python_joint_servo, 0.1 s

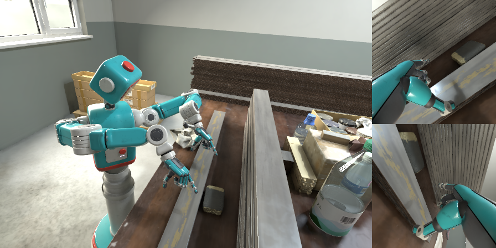R joints 121 -8 -94 59 -107 67 -160, 462 104 95, 33 -29 -90, 70 71 3, 53, tips 10 -7 79, 16 83 75, 4 29 49, -6 27 44, -14 26 40. L joints 37 104 -5 131 78 -73 96, 340 265 93, 29 -30 -91, -71 -71 1, 54, tips 10 7 79, 15 -83 75, 4 -29 49, -7 -26 44, -15 -26 40. Torso joints 176. Camera 821 -93 534, -76 44 -48, 47 88 6
right.servo_j([2.118, -0.136, -1.636, 1.037, -1.863, 1.172, -2.790])
right.gripper.move(0.053)
right.move_thumb(0.010, -0.007, 0.079)
right.move_index(0.016, 0.083, 0.075)
right.move_middle(0.004, 0.029, 0.049)
right.move_ring(-0.006, 0.027, 0.044)
right.move_little(-0.014, 0.026, 0.040)
left.servo_j([0.639, 1.807, -0.080, 2.293, 1.355, -1.275, 1.676])
left.gripper.move(0.054)
left.move_thumb(0.010, 0.007, 0.079)
left.move_index(0.015, -0.083, 0.075)
left.move_middle(0.004, -0.029, 0.049)
left.move_ring(-0.007, -0.026, 0.044)
left.move_little(-0.015, -0.026, 0.040)
torso.move(0.176)

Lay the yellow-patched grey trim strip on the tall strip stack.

right.servo_j([2.107, -0.170, -1.636, 0.974, -1.859, 1.161, -2.821])
left.servo_j([0.653, 1.807, -0.101, 2.296, 1.350, -1.272, 1.677])
left.move_middle(0.004, -0.028, 0.050)
left.move_ring(-0.007, -0.026, 0.045)
left.move_little(-0.014, -0.026, 0.040)
